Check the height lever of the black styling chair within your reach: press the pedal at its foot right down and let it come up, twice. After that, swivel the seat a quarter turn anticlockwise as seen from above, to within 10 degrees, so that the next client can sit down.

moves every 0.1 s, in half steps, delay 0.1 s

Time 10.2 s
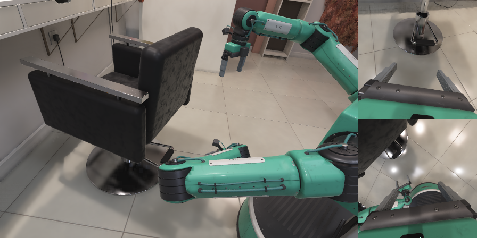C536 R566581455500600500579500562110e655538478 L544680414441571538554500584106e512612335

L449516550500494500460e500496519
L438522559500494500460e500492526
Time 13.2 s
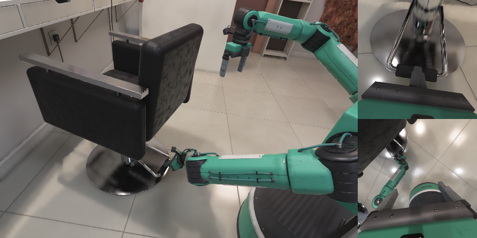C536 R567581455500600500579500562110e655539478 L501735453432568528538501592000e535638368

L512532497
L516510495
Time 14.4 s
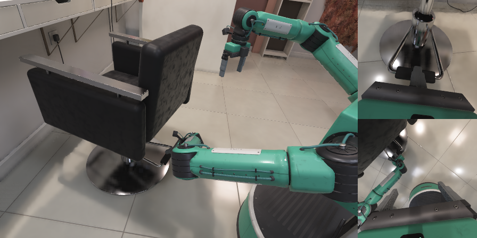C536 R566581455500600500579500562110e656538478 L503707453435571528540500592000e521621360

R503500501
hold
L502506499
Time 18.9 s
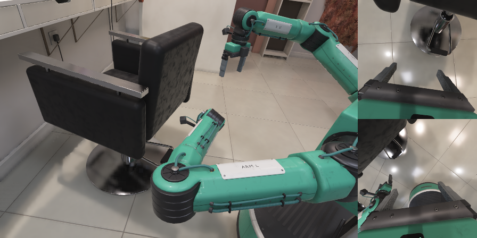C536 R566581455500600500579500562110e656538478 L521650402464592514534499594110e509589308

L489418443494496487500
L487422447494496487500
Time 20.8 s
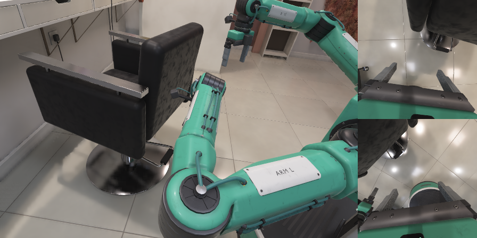C536 R566566455500600500579500562110e656525478 L517612387475597508531500595110e514569292

R503458501e497460499 L502456499e499460503
R502460499e498462501 L502460499e499460503
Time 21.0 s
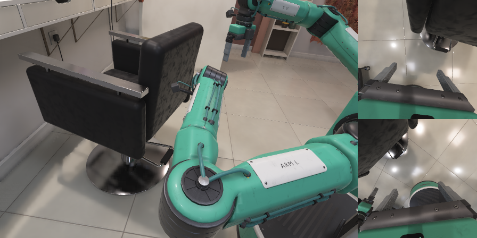C536 R566562455500600500579499562110e656520478 L517609387475597508531500595110e514564291

R502454499e497460499 L501456502e499456503
R503456501e497460499 L503456501e499458503
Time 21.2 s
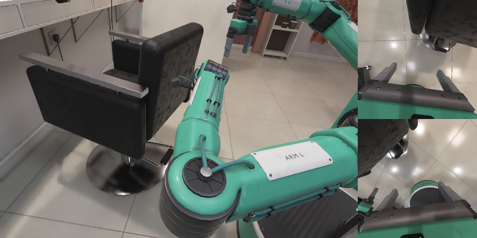C536 R566556455500600500579500562110e656515478 L517603387475597508531500595110e514559292

R503458501e497462499 L502456499e499460503
R502460499e497462499 L502458499e499460503
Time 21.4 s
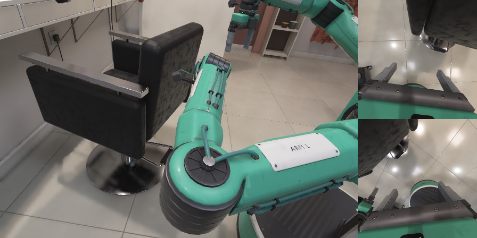C536 R566552455500600500579500562110e656511478 L517598387475597508531500595110e514555291

R503456498e497462499 L502456499e499460503
R504458499e497462499 L502458499e499460503
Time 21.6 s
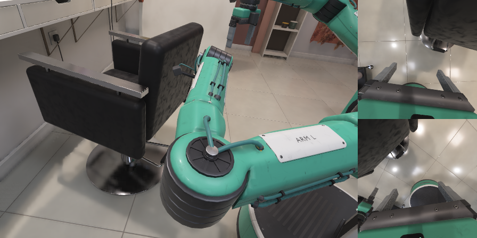C536 R566548455501600500579499562110e656506478 L517595387476597508531500595110e514550291

R503460501e497464499 L502460499e499462503
R502458499e497464499 L503458501e499462503
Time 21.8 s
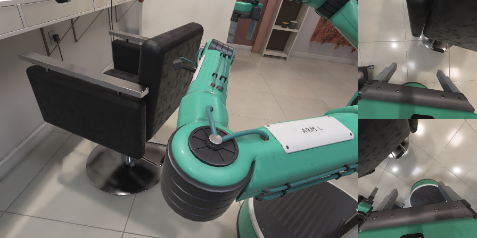C536 R566544455500600500579499562110e656502478 L517591387476597508531500595110e514546291

R502460499e497464499 L503460501e499460503
R503460501e497464499 L503458501e499462503
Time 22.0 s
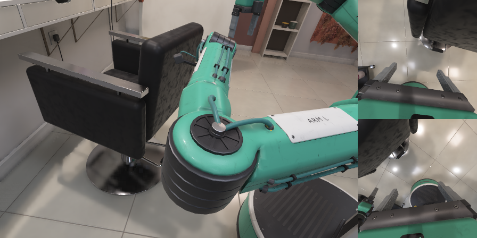C536 R566539455500600500579500562110e656498478 L517586387476597508531500595110e514541291

R503462501e497464499 L500460500e499464503
R503460501e497464499 L502460499e499462503
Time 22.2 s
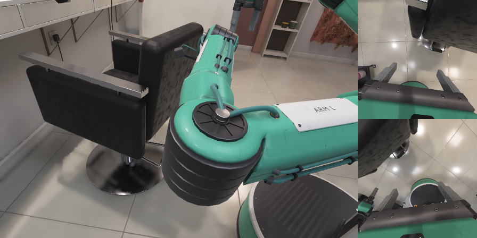C536 R566535455500600500579500562110e656493478 L517582387475597508531500595110e514537291

R502460499e497466499 L502460499e499462503
R502460499e497464499 L503460501e499462503
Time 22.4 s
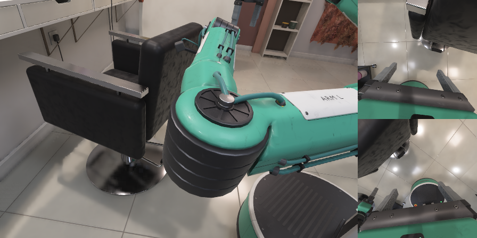C536 R566530455500600500579500562110e656489478 L517577387476597508531500595110e514533291

R503460498e497464499 L503460501e499462503
R504462499e498464501 L502460499e499462503
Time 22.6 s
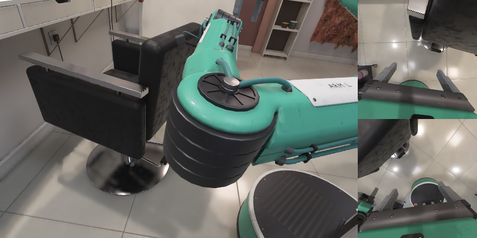C536 R566527455500600500579500562110e656485478 L517574387476597508531500595110e514528291

R503460501e498464501 L502458499e499462503
R503458501e496462501 L503458501e499460503
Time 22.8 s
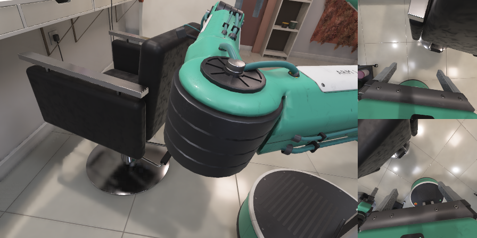C536 R566523455500600500579500562110e656480478 L517569387475597508531500595110e514524291

R502464499e497464502 L503464501e499460503
R503472501e497468502 L502472499e499464503
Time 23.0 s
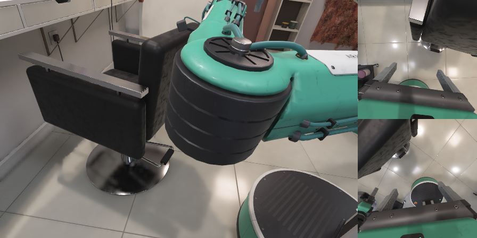C536 R566518455500600500579500562110e656476478 L517565387475597508531500595110e514520291

R503482501e498482501 L502480499e498476501
R503488501
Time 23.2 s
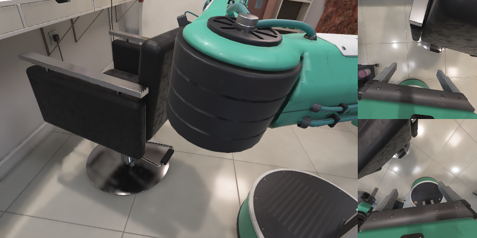C536 R566517455500600500579500562110e656473479 L517563387475597508531500595110e514517291

R503494498
R503496498
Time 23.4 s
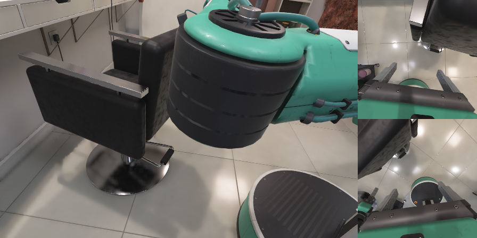C536 R566516455500600500579500562110e656473478 L517563387476597508531500595110e514517291

hold
hold
L488490482
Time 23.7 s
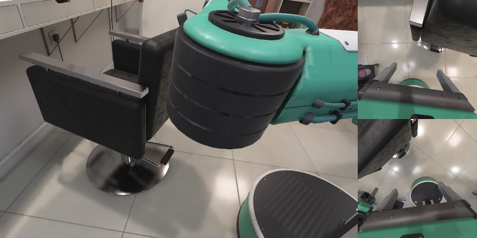C536 R566516455500600500579500562110e656473478 L517563387476597508531500595110e514517291

L469482460499502498500
L449476447
